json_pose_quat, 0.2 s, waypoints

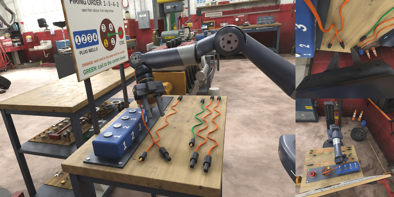R 617 15 908, -30 56 -77, -85 -52 -5, 38. Camera 488 740 1221, 20 -93 -32, -98 -17 -10
{"arm": {"position": [0.617, 0.015, 0.908], "rotation": [0.187, -0.826, 0.451, 0.283], "gripper": 0.038}}

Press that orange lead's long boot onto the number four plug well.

{"arm": {"position": [0.618, 0.057, 0.878], "rotation": [0.195, -0.796, 0.475, 0.321]}}
